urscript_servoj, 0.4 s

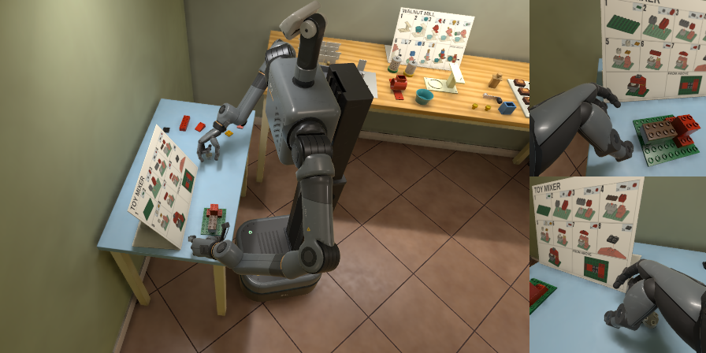R joints -25 64 -38 108 -28 0 121, 343 -217 73, 0 64 -76, 99 -11 -10, 29, tips 17 15 123, 26 77 125, 6 44 75, -13 40 66. L joints 3 66 -57 96 -38 10 137, 401 184 65, -16 -62 -76, -99 12 12, 45, tips 17 -4 122, 27 -88 123, 6 -44 75, -13 -40 67. Torso joints 759. Base. Camera 399 868 1328, -18 -59 -79, -98 20 7
servoj([-0.4377, 1.1095, -0.6583, 1.8847, -0.4930, -0.0001, 2.1062]) # right
rq_move(178) # right
set_thumb([0.017, 0.015, 0.123]) # right
set_index([0.026, 0.077, 0.125]) # right
set_middle([0.006, 0.044, 0.075]) # right
set_ring([-0.013, 0.040, 0.066]) # right
servoj([0.0537, 1.1559, -1.0016, 1.6729, -0.6619, 0.1662, 2.3972]) # left
rq_move(135) # left
set_thumb([0.017, -0.004, 0.122]) # left
set_index([0.027, -0.088, 0.123]) # left
set_middle([0.006, -0.044, 0.075]) # left
set_ring([-0.013, -0.040, 0.067]) # left
set_torso([0.759])
set_base([0.000, 0.000, 0.0000])

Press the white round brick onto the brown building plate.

servoj([-0.4319, 1.1299, -0.5990, 1.6916, -0.4448, 0.2243, 2.0171]) # right
set_middle([0.006, 0.044, 0.074]) # right
servoj([0.0514, 1.1555, -0.9992, 1.6722, -0.6615, 0.1674, 2.3953]) # left
rq_move(134) # left
set_ring([-0.013, -0.040, 0.066]) # left
set_base([0.000, 0.000, 0.0001])
